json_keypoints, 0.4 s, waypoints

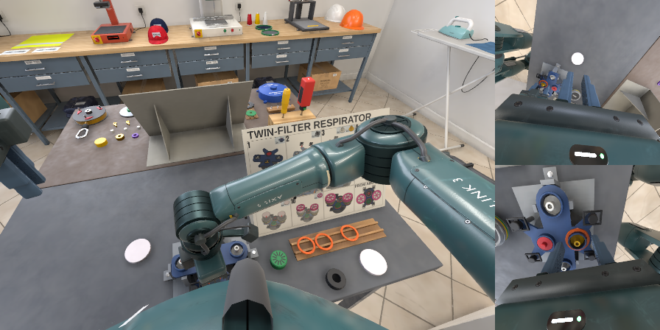R 285 79 82, 0 1 -100, -92 -39 0, 52. L 325 332 318, 0 0 -100, 91 42 0, 17. Base. Head 0 45. Camera 111 0 570, 71 0 -70, 0 -100 0
{"right": {"points": [285.2, 77.6, 202.4, 318.0, 92.9, 82.6, 252.0, 64.9, 82.3]}, "left": {"points": [324.9, 331.5, 437.7, 342.1, 339.7, 317.7, 308.2, 324.1, 317.6]}, "base": [0.0, 0.0, 0.000], "head": [0.000, 0.780]}

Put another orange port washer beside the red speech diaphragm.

{"right": {"points": [310.4, 1.0, 232.7, 345.8, 17.3, 112.8, 274.3, -13.0, 112.7]}, "left": {"points": [324.7, 331.4, 437.7, 342.0, 339.6, 317.8, 308.0, 324.1, 317.7]}, "base": [-0.2, 0.0, 0.000]}
